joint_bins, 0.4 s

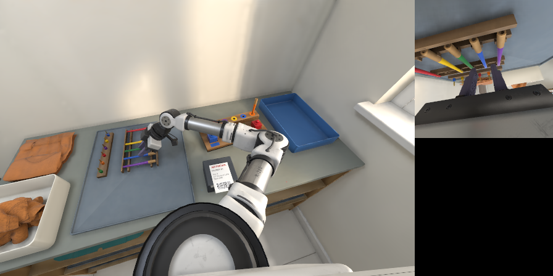R joints 44 75 -97 110 102 -52 137, 661 255 886, -10 69 -71, -99 -16 -1, 30. Torso joints 678. Base. Camera 245 -6 1464, 62 -5 -78, -7 -100 0

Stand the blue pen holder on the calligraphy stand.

126 120 118 121 122 134 121 70 128 128 128 128
